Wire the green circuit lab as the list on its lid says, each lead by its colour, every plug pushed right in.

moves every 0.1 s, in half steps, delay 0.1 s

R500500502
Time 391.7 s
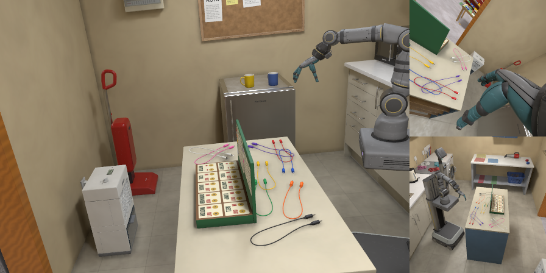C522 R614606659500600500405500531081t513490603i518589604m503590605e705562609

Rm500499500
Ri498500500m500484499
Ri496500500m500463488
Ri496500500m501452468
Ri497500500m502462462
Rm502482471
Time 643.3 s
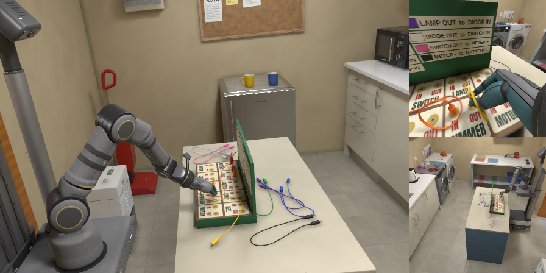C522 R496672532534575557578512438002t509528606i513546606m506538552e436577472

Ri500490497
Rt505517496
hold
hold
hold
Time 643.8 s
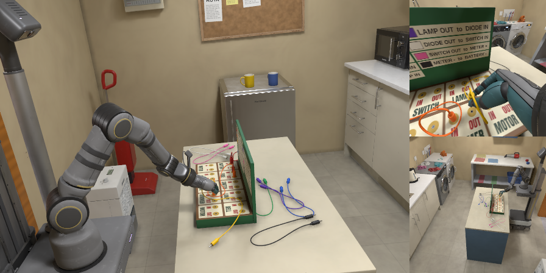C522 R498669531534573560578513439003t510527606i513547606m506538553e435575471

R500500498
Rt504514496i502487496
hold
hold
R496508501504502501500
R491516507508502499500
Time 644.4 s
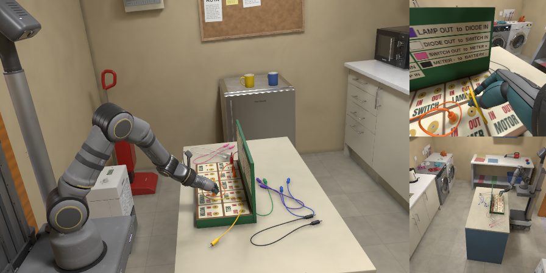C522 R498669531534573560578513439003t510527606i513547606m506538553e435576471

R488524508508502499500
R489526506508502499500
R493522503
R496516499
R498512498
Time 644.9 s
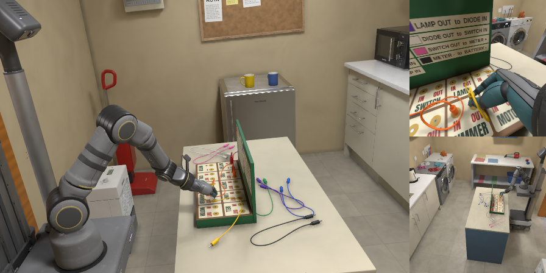C522 R496673532536570562577516438003t510527606i513547606m506538553e437578472

R500510498
R500510498
R502510498
hold
hold
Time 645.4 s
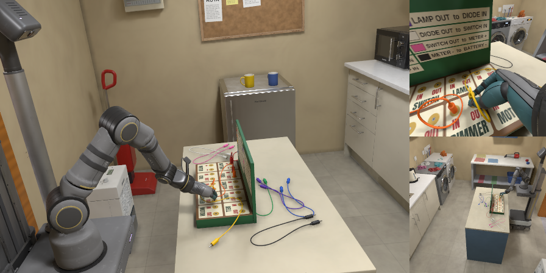C522 R496675532536569563577516438003t510527606i513547606m506538553e438579473

hold
R500502498
R500504498t503517495i502487495
Rt503519494i502485495
Rt503520494i503483494
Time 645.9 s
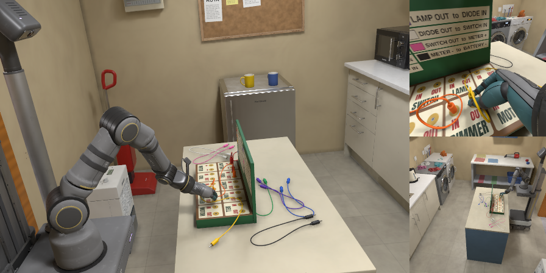C522 R496676532536569563577516438003t511527606i513547606m506538553e439579473

R500502500t503521493i503481493m500500499
Rt504523492i504479492
Ri503479491
hold
hold
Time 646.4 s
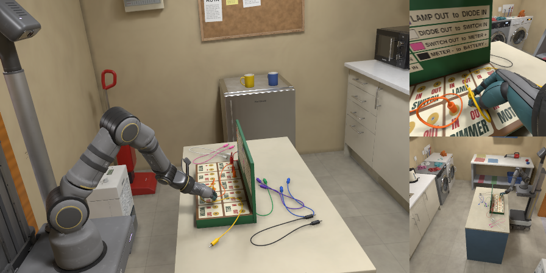C522 R496676532536569563577516438002t510527606i515546606m506538552e439580473

R500504498
R500506498
R500510498
R502512498
R502516498
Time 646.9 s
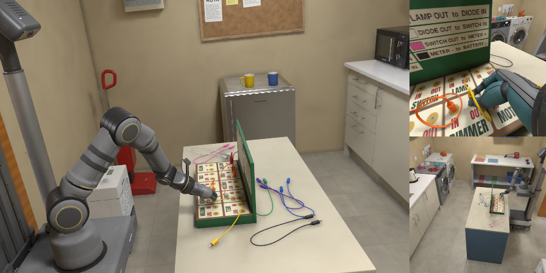C522 R496677532536569563577516438002t510527606i515546606m506538552e439580473

R502516498e514512500
R500518498
R500520500
R500522500
R500522500
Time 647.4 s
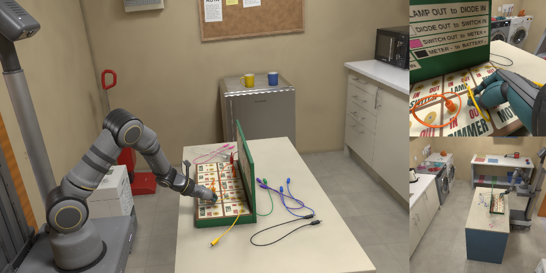C522 R496678532536569563577516438002t512527606i515546606m506538552e441581474

R500520500t501524491
R500518500
hold
hold
hold
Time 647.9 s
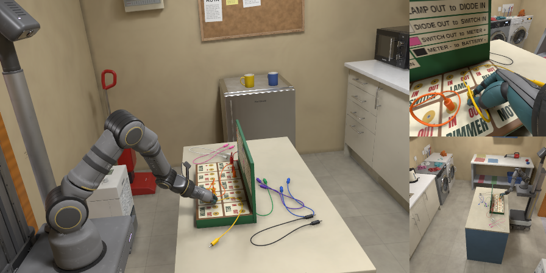C522 R496679532536569563577516438002t513527606i515545606m506538552e441582474

hold
R502504500t502521493i502483493m500500501
R502496500500500500500t501510496i500495497m500499504
R500490500t500497498i499509499m500498507
R499486496t500493498i499514499m499500505
R486480473t501491499i499515499m499501504
R476474451i499510500m500501503
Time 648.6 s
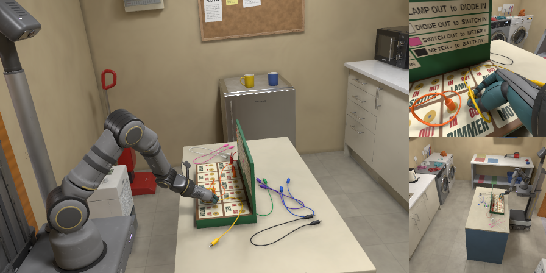C522 R496679532536569563577516438005t512526605i514549605m506536557e441581474

R474464453501500496500t500497500i499503500m500500502
R483454467503498494500m500500502
R496442477514494500500i500499500
R502438476528488513500
R508448463540486529500m500500501
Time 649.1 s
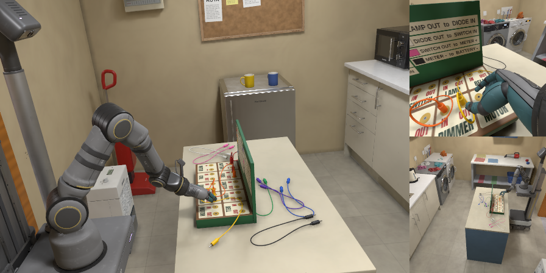C522 R492672526537567565578516439018t513518604i512560605m505537561e435574469

R508466451544486542500i500499500
R508486444542488552500
R506498440535492555500
R509500435525494557500
R510500429512494559500
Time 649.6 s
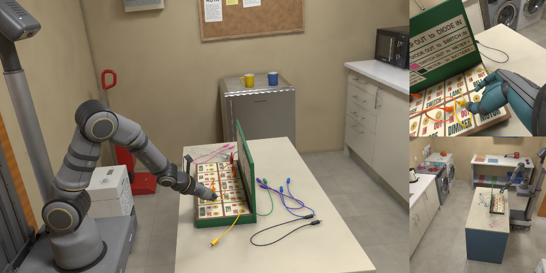C522 R493665519516553583574550454018t513518604i513560605m505537562e430569453

R510498431493496554500
R509496437472496544500
R505494446453498537500
R506490450438498532500
R508490451425500534500
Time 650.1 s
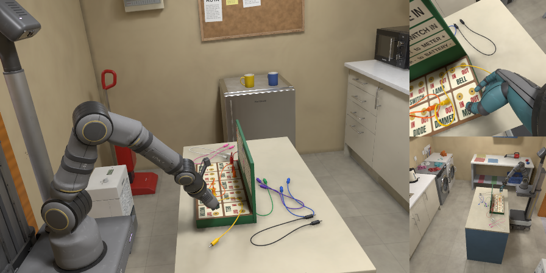C522 R493665506495559581555569453018t513518604i513560605m505537562e429568451

R512490451417500534500
R512492453415500536500
R511494457414498538500e561550559
R511496459414496540500
R511498459414494540500
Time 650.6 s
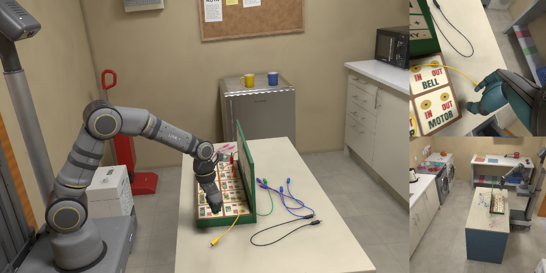C522 R494664496476587542540548422017t513518604i513560605m505537562e432571463

R510500455416494538500
R508502455419494535500
R504502462434496527500
R503500470452496518500
R501500480472498509500
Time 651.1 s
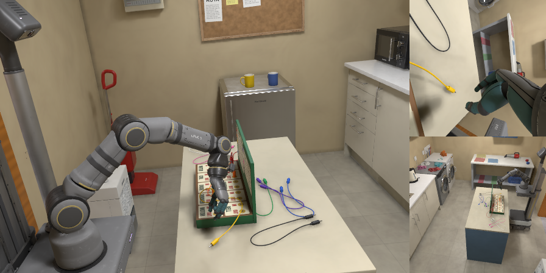C522 R496665486453588492536511407017t513518604i513560605m505537562e445587476

R500500486485498506500
hold
R499500496496500501500
hold
hold
